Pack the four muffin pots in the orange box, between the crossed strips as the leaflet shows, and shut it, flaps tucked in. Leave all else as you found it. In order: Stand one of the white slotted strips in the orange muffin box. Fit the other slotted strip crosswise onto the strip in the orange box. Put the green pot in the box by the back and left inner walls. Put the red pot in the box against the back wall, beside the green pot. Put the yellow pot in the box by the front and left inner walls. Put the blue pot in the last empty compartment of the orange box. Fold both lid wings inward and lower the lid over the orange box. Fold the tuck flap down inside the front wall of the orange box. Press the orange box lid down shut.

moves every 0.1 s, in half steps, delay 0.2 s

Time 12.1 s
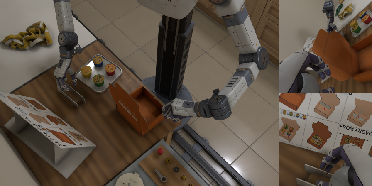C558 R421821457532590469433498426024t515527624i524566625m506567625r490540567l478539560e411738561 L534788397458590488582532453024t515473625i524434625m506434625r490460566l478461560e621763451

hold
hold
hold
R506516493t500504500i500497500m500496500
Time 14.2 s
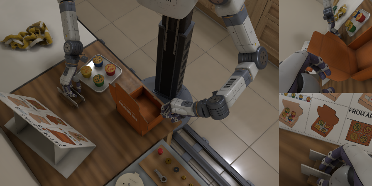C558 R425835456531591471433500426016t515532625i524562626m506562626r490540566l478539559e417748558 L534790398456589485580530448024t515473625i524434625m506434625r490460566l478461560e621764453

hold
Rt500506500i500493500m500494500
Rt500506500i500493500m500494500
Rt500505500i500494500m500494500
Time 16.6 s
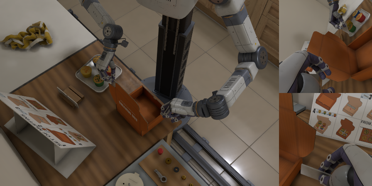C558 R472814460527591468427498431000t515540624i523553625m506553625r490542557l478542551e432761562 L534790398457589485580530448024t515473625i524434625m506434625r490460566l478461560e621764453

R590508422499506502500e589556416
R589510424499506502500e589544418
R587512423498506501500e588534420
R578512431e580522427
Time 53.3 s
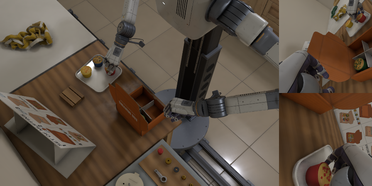C558 R465835493459591501482493402036t515512625i515581625m506543574r490540566l479539560e502754588 L533790398456589485580531448010t515472624i515437625m506456574r490460566l479461560e646718386

R500494500t501504500i501494500m500500497r500500497l500500497
R500470500t501506500i501494500m500500497
R500444500t500507499m500500497r500500497l500500498
R503426497m500500497r500500497l500500498
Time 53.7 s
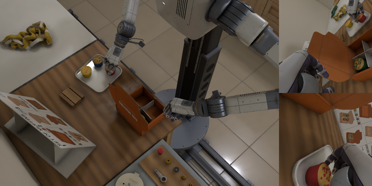C558 R465835493459591501482493402036t515511625i515578625m506544572r491541564l479539558e502754589 L533790398456589485580531448010t515471624i515435625m506456575r490460566l479461560e646718386

R508424486500498500500m500500497l500501498
R519438456500496500500m500500497r499501498l500501498
R532460426500492500500
R543482402500490500500
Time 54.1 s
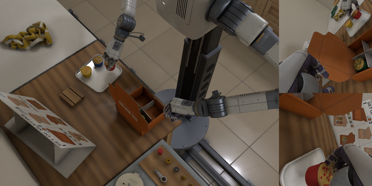C558 R466824493459591501482492402035t515511624i515579626m506544569r491540561l479539556e498749592 L533790398456589485580531448010t515471624i515435625m506456575r490460566l479461560e646718386

R547496395500490500500e505576420
R549504391500490500500
R548504393500488500500
R549504391500488500500
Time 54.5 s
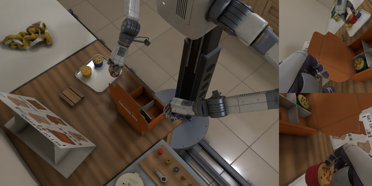C558 R474817475459591498488493401035t515511624i515579626m506544566r490541560l478540554e497760581 L533790398456589485580531448010t515471624i515435625m506456575r490460566l479461560e646718386

R550504392500488500500
R548504393500488500500
R546502399499490498500
R537500417499492498500
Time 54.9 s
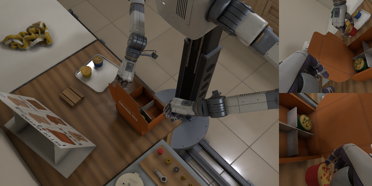C558 R484818453459591495496493400035t515511624i515579626m506544566r490541560l478540554e501773562 L533790398456589485580531448010t515471624i515435625m506456575r490460566l479461560e646718386

R528500441500494500500
R515500471500496500500
R505500491
hold
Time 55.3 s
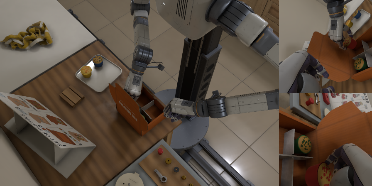C558 R491818436459591493502493400035t515511624i515579626m506544566r490541560l478540554e504779546 L534790398456589485580531448010t515471624i515435625m506456575r490460566l479461560e646718386

hold
R500500500
R499506498498508499500
R495512494498518501500
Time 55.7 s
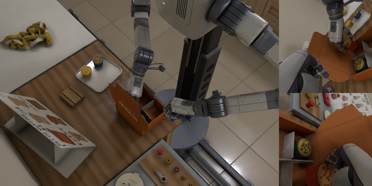C558 R492818435460591493502493400035t515511624i515579626m506544566r490541560l478540554e504779544 L533790398456589485580531448010t515471624i515435625m506456575r490460566l479461560e646718386

R494520492498524501500
R494528492498524501500
R494540492498516499500
R495552496500508500500
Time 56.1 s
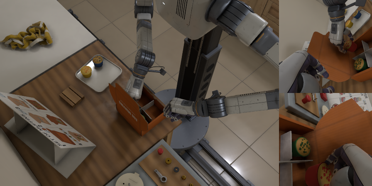C558 R491820434459591496493492401035t515511624i515579626m506544566r490541560l478540554e509780543 L533790398456589485580531448010t515471624i515435625m506456575r490460566l479461560e646718386

R496554499e498502493
R500550500
R500536500
R502526501
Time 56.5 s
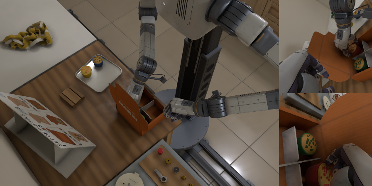C558 R490830433459591498485491401035t515511624i515579626m506544566r490541560l478540554e513780540 L533790398456589485580531448010t515471624i515435625m506456575r490460566l479461560e646718386

hold
R500504500
hold
hold
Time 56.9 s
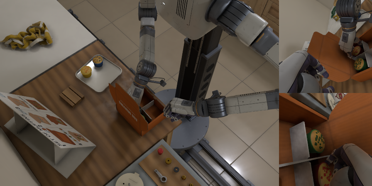C558 R490835433458591498485491401035t515512624i515579626m506544566r490541560l478540554e513780540 L534790398456589485580531448010t515471624i515435625m506456575r490460566l479461560e646718386

hold
Rt500503500i500497500
Rt500501500i500499500
Rt500498500i500502500
Rt500497500i500503500
hold
Rt500499500
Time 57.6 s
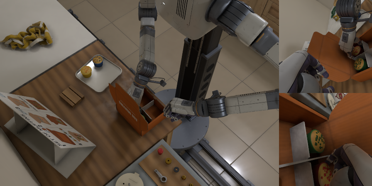C558 R490835433458591498485491401037t515510624i515580626m506544566r490541560l478540554e513780540 L534790398456589485580531448010t515471624i515435625m506456575r490460566l479461560e646718386

Rt500501500
Rt500501500i500502500
R500488500
R500468500
R501444502i500502500
R507426506
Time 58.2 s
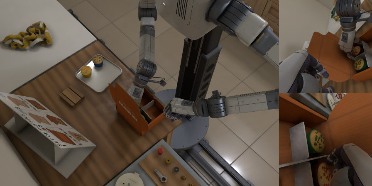C558 R490834433458591498485491401038t515509624i515582626m506544566r490541560l478540554e513780540 L533790398456589485580531448010t515471624i515435625m506456575r490460566l479461560e646718386

R501426523501498496500e476494526
R485440552502494492500m500500504r500500502l500500502e447488551
R460464578503490488500m500500506r500499504l501498503e425478578
R444486590503488484500m500500506r500499505e417464590
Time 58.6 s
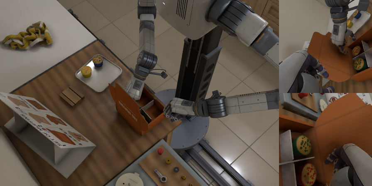C558 R491821436460592498486492401039t515510624i515583626m506544567r490541560l478540554e512780542 L534790398456589485580531448010t515471624i515435625m506456575r490460566l479461560e646718386

R434498591503488484500t500501500l501499503e407450591
R423500586503488482500m500500502r500500502
R419500578505488483500
R414502573505486483500r500500501l500500501
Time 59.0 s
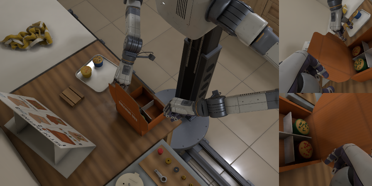C558 R480818454469595497494495400039t515510624i515583626m506543573r490540565l479538558e496773559 L533790399456589485580531448010t515471624i515435625m506456575r490460566l479461560e646718386

R412506572505486483500
R410508572503488482500
R411510570503488482500
R411514568503488482500
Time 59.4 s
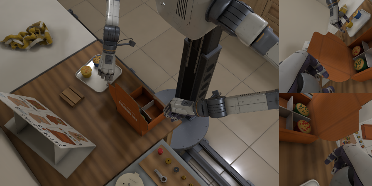C558 R463818468481598498503498400038t515510624i515583626m506543574r490540566l479539559e474757573 L533790398456589485580531448010t515471624i515435625m506456575r490460566l479461560e646718386

R409514567503488482500
R412514564505488483500
R420512558505490485500
R441510545501492488500
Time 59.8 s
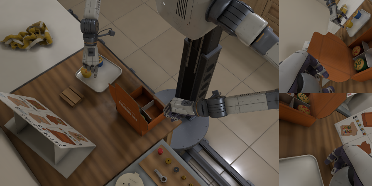C558 R445821482492600499511500401038t515510624i515583626m506543574r490540566l479539559e458738578 L533790398456589485580531448010t515471624i515435625m506456575r490460566l479461560e646718386

R464506529500494492500
R486502513
R497500503501498498500
hold
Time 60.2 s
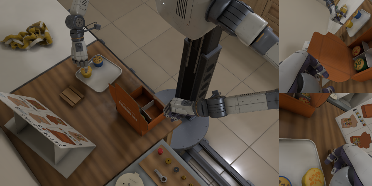C558 R434823490499600500516500401038t515510624i515583626m506543574r490540566l479539559e453731578 L533790398456589485580531448010t515471624i515435625m506456575r490460566l479461560e646718386

hold
R501514498t500495500i500505499
R501526496t500494501i500506500
R501538496t500495500
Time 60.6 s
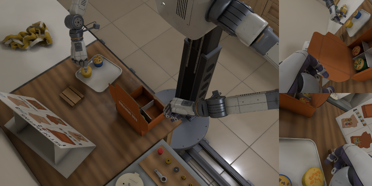C558 R434823490500600500517500401038t515510624i515584626m506543574r490540566l479539559e453731578 L533790398456589485580531448010t515471624i515435625m506456575r490460566l479461560e646718386

R499542498
R500544500
R500540500
R500524500
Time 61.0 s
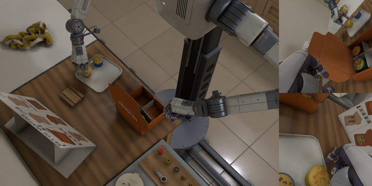C558 R434831490500600500517500401047t515505624i515589626m506543574r490540566l479539559e454736575 L533790398456589485580531448010t515471624i515435625m506456575r490460566l479461560e646718386

R500510500
hold
hold
hold
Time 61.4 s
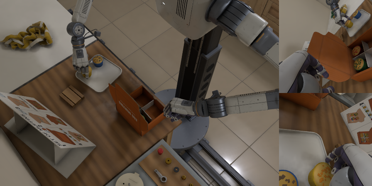C558 R434835490500600500517500401047t515505624i515589626m506543574r490540566l479539559e455740573 L533790398456589485580531448010t515471624i515435625m506456575r490460566l479461560e646718386

Rt500512500i500489500
hold
Rt500505500i500490500
Rt500499500i500500499
Rt500504500i500496500m500500499r500500499l500501499
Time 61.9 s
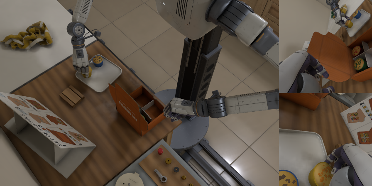C558 R434835490500600500517500401035t515513624i515581626m506543574r490540566l479539559e455740573 L533790398456589485580531448010t515471624i515435625m506456575r490460566l479461560e646718386

Rt500507500m500500497r500500497l501501498
R500484500i501495500l501500497
R500458500i501494499m500500497r500500497l501500497
R501432498m500500497r500500497
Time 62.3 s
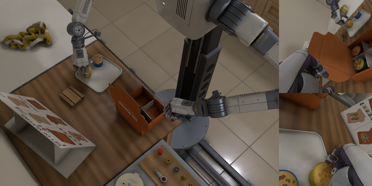C558 R434835490500600500517500401034t515513624i515581626m506543572r490540564l479539558e455740573 L533790398456589485580531448010t515471624i515435625m506456575r490460566l479461560e646718386

R507418496m500500497l500501498
R527426481500502500500m500500497r500501498
R557448461500504500500
R584472441501506498500
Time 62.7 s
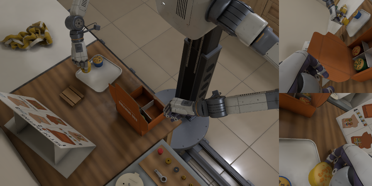C558 R435822489499600500517500401034t514513625i516580625m506544568r490540561l479540555e453732577 L533790398456589485580531448010t515471624i515435625m506456575r490460566l479461560e646718386

R599490431501506498500t501506500m500501499r500501499l500501499
R600500429501508498500
R602504428498508499500
R599502431498508499500
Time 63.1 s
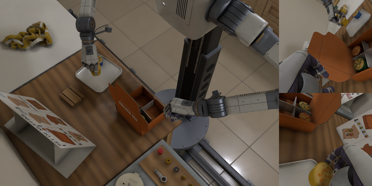C558 R452817478500600501513501401035t515513625i516580625m506544566r490541560l478541554e453733576 L533790398456589485580531448010t515471624i515435625m506456575r490460566l479461560e646718386

R602502430500508500500
R600502429500508500500
R602502428499508502500
R600502429499506502500
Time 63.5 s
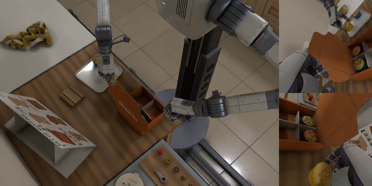C558 R469817466500600500508500400035t515513625i516580625m506544566r490541559l478541553e461749569 L533790398456589485580531448010t515471624i515435625m506456575r490460566l479461560e646718386

R602502430500506500500
R602504430500506500500
R601504432500508500500
R602502430500508500500
